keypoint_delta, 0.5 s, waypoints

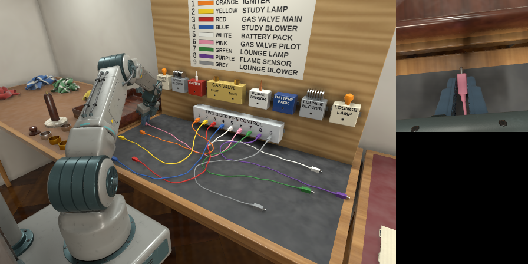R -288 513 1129, -32 92 23, 59 0 81, 14. Base. Camera 528, -1 46 89, 100 3 0

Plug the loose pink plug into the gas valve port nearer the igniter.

R511467490512500521498500495 B500500500
